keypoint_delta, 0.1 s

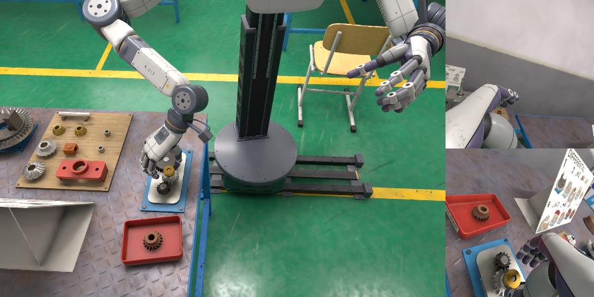R -156 700 488, 0 100 0, -83 0 -55, 50, tips 16 15 124, 20 80 125, 4 79 126, -13 79 121, -28 81 109. L 267 363 446, -87 44 -23, -6 36 93, 96, tips 15 12 123, 21 -106 124, 4 -106 125, -13 -107 122, -28 -104 102. Base. Camera 1547, 0 78 63, 100 0 0

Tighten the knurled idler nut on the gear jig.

R499474506536502520459498468t499474499i501524500m500526500r500524500l500522493 L500500500 B500500500
